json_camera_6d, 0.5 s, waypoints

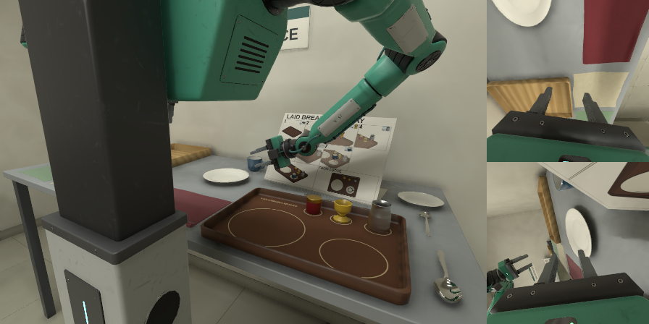R 48 -12 957, -80 24 56, 32 95 5, 41. L -319 -162 985, -18 89 42, -71 17 -68, 62. Base. Camera 335, 0 -97 -25
{"right": {"position": [0.048, -0.012, 0.957], "rotation": [0.515, -0.216, 0.830, 0.319, 0.946, 0.048], "gripper": 0.041}, "left": {"position": [-0.319, -0.162, 0.985], "rotation": [0.677, 0.421, -0.604, -0.713, 0.172, -0.680], "gripper": 0.062}, "base": [0.000, 0.000, 0.000]}

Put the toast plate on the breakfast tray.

{"right": {"position": [0.023, 0.056, 0.986], "rotation": [0.507, -0.222, 0.832, 0.321, 0.945, 0.057], "gripper": 0.041}, "left": {"position": [-0.320, -0.162, 0.985], "rotation": [0.677, 0.421, -0.603, -0.713, 0.172, -0.680], "gripper": 0.062}, "base": [0.000, 0.000, 0.000]}
